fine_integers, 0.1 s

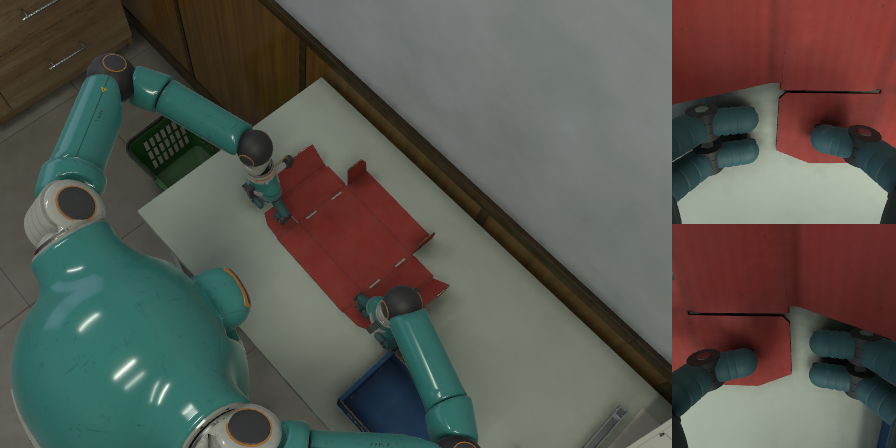R 395 -172 2, -1 16 -99, 1 -99 -16, 32, tips 0 -25 130, 12 23 129, -12 23 129. L 394 174 1, 0 -16 -99, 2 -99 16, 31, tips 0 25 130, 12 -23 129, -12 -23 129. Base. Camera 27 -365 1401, 30 27 -91, 76 -65 5
39516,-17172,165,-29769,-115,124,3156,0,-2537,12986,1151,2330,12910,-1152,2328,12927,39363,17374,107,29816,351,45,3148,0,2537,12975,1151,-2326,12876,-1152,-2316,12875,0,0,0

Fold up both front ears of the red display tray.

39737,-15822,-234,-29679,-222,210,3321,0,-2593,13001,1152,2517,13207,-1151,2459,13110,39473,16026,-336,29772,232,23,3383,0,2575,12983,1151,-2538,13252,-1151,-2526,13203,-14,10,-1
